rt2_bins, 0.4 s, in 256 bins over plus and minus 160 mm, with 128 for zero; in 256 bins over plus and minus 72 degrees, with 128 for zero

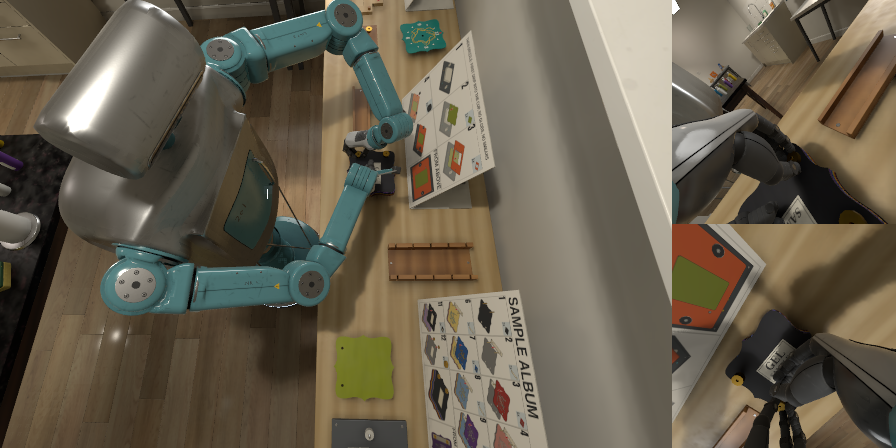R 397 240 881, -5 92 -39, 2 -39 -92, 5, tips 15 37 125, 21 57 125, 4 57 125. L 350 286 862, 1 0 -100, 99 -11 1, 11, tips 17 -33 125, 24 -62 126, 6 -56 124. Base. Camera 439 -230 1718, -12 30 -95, 98 20 -6

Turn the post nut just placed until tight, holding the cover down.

0 128 128 128 128 128 128 221 128 128 128 128 128 128 127 128 127 128 128 128 128 128 84 255 126 127 127 128 128 128 128 128 128 128 128 128
